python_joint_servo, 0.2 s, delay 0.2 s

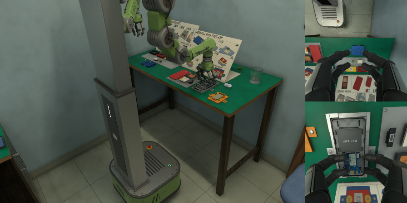R joints -9 0 31 58 146 107 64, 495 -133 833, 0 1 -100, 0 100 1, 37, tips 18 -27 130, 18 26 131, -18 26 131, -18 -26 130. L joints 41 -34 92 59 107 164 -25, 352 429 1086, 0 -1 -100, 1 100 -1, 29, tips 18 23 146, 18 -23 146, -18 -22 146, -18 23 146. Torso joints 837. Base. Camera -580 -1045 1585, 47 69 -54, 79 -60 -8
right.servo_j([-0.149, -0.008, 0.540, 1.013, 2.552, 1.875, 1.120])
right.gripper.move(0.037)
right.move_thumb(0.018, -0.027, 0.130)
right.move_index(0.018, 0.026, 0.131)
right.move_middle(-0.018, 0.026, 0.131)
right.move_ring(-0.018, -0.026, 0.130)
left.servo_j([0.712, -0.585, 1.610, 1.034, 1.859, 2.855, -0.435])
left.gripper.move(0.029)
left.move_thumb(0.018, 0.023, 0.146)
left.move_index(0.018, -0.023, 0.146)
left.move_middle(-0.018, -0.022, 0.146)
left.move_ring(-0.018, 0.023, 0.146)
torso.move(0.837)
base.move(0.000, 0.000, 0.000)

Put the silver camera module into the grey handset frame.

right.servo_j([-0.303, 0.229, 0.423, 0.846, 2.575, 1.809, 1.297])
right.gripper.move(0.019)
right.move_thumb(0.018, -0.020, 0.131)
right.move_index(0.018, 0.018, 0.131)
right.move_middle(-0.018, 0.018, 0.131)
right.move_ring(-0.018, -0.018, 0.131)
left.servo_j([0.712, -0.587, 1.611, 1.035, 1.859, 2.856, -0.435])
left.gripper.move(0.030)
